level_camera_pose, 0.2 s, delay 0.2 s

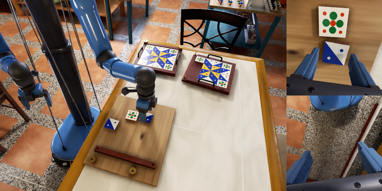R -514 771 630, 0 100 0, 98 0 21, 94. L 15 726 542, 2 100 -1, 38 0 93, 61. Base. Camera 1793, 0 74 67, 100 -1 0
R372693407500600500598500521094 L504681386502600499538500593061 B500500500

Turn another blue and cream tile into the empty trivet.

L504682386501600499538500592061
